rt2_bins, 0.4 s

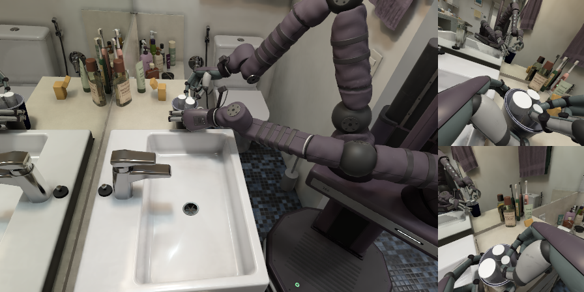R 231 -718 136, 66 -4 -75, -5 -100 1, 5, tips 15 26 140, 15 57 141, 6 35 79, -9 32 70, -22 32 63. L 266 -708 88, -41 -74 -53, -87 49 0, 82, tips 15 7 140, 24 -92 140, 6 -88 140, -9 -35 57, -23 -35 52. Camera 920 -122 741, -62 -40 -68, -61 78 10

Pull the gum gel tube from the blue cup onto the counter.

0 128 128 141 128 128 128 255 129 136 126 129 121 125 128 128 124 128 128 124 128 128 125 128 128 128 128 128 128 104 128 128 128 128 128 128 128 128 128 128 128 128 128 128 128
